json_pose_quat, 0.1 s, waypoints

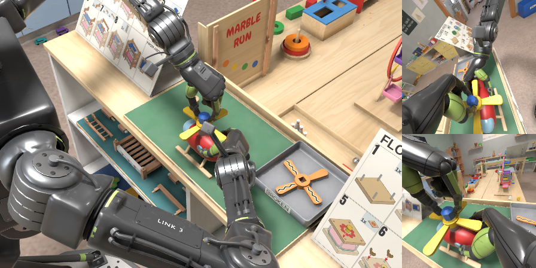R 450 -29 76, -19 71 -68, 96 27 2, 44, tips 16 17 124, 21 77 126, 4 76 126, -12 71 121, -28 88 110. L 444 3 157, -1 0 -100, -53 85 1, 11, tips 15 -28 124, 16 -65 125, 6 -44 65, -10 -41 57, -22 -41 52. Base. Camera 17 -716 994, 34 59 -73, 87 -50 0
{"right": {"position": [0.450, -0.029, 0.076], "rotation": [0.315, -0.549, -0.734, -0.247], "gripper": 0.044, "thumb": [0.016, 0.017, 0.124], "index": [0.021, 0.077, 0.126], "middle": [0.004, 0.076, 0.126], "ring": [-0.012, 0.071, 0.121], "little": [-0.028, 0.088, 0.110]}, "left": {"position": [0.444, 0.003, 0.157], "rotation": [0.002, 0.274, -0.962, -0.003], "gripper": 0.011, "thumb": [0.015, -0.028, 0.124], "index": [0.016, -0.065, 0.125], "middle": [0.006, -0.044, 0.065], "ring": [-0.010, -0.041, 0.057], "little": [-0.022, -0.041, 0.052]}, "base": [0.000, 0.000, 0.000]}

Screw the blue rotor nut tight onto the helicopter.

{"right": {"position": [0.450, -0.030, 0.070], "rotation": [0.314, -0.549, -0.736, -0.241], "gripper": 0.030, "thumb": [0.011, 0.051, 0.114], "index": [0.020, 0.057, 0.121], "middle": [0.005, 0.065, 0.122], "ring": [-0.012, 0.066, 0.120], "little": [-0.028, 0.089, 0.110]}, "left": {"position": [0.445, 0.001, 0.158], "rotation": [-0.001, 0.097, -0.995, 0.001], "gripper": 0.000, "thumb": [0.016, -0.045, 0.119], "index": [0.018, -0.048, 0.119], "middle": [0.006, -0.044, 0.064], "ring": [-0.010, -0.042, 0.056], "little": [-0.021, -0.041, 0.051]}}
